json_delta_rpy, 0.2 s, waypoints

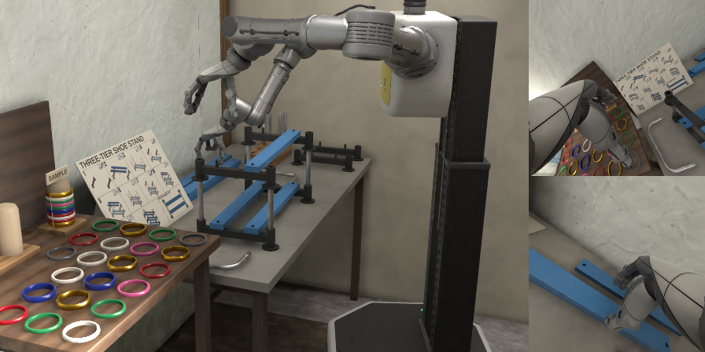R 712 -387 91, 0 0 -100, 95 -31 0, 61, tips 12 12 134, 25 90 135, 7 89 135, -11 44 71. L 595 321 434, 7 -2 -100, -97 25 -7, 104, tips 9 10 133, 25 -112 135, 6 -113 135, -11 -113 131. Base. Camera 355 2009 809, 6 -95 -31, -100 -7 0

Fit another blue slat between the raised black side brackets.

{"right": {"position": {"x": -0.3, "y": 0.5, "z": -1.7}, "rotation": {"roll": 0.0, "pitch": -0.2, "yaw": 0.0}, "grip": 0.58, "thumb": {"thumb_x": 0.2, "thumb_y": 0.4, "thumb_z": 0.0}, "index": {"index_x": 0.0, "index_y": 0.1, "index_z": 0.0}, "middle": {"middle_x": 0.0, "middle_y": -0.2, "middle_z": 0.9}, "ring": {"ring_x": 0.0, "ring_y": 0.0, "ring_z": 0.1}}, "left": {"position": {"x": 0.2, "y": 0.2, "z": -0.2}, "rotation": {"roll": 0.1, "pitch": -0.1, "yaw": 0.0}}}
